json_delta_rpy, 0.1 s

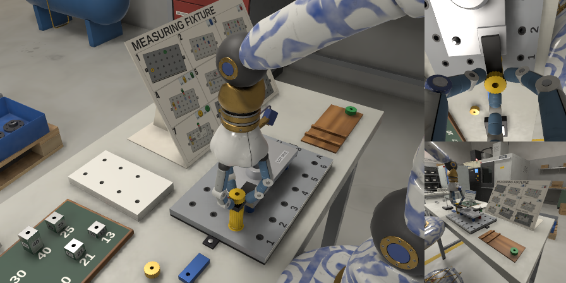R 332 -4 100, 0 1 -100, -82 58 1, 27, tips 0 -22 146, 19 11 147, -18 11 147. Base. Camera 85 442 593, 45 -67 -60, -83 -55 -1

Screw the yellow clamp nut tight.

{"arm": {"rotation": {"roll": 0.0, "pitch": 0.0, "yaw": -8.1}, "grip": 0.08, "thumb": {"thumb_x": 0.0, "thumb_y": 1.0, "thumb_z": 1.0}, "index": {"index_x": 3.2, "index_y": 1.4, "index_z": 0.1}, "middle": {"middle_x": -3.1, "middle_y": 2.5, "middle_z": 0.1}}}
